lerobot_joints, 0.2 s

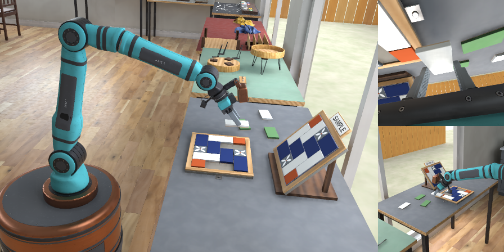R joints 4 4 104 7 34 -11, 827 -44 76, 62 2 -78, -3 100 0, 48. Camera 684 -1448 710, -4 90 -44, 100 7 6
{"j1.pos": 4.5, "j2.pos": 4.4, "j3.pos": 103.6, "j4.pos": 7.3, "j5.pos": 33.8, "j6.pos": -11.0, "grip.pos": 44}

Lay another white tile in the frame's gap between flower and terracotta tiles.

{"j1.pos": 10.2, "j2.pos": 4.5, "j3.pos": 104.2, "j4.pos": 11.3, "j5.pos": 33.6, "j6.pos": -17.4, "grip.pos": 35}
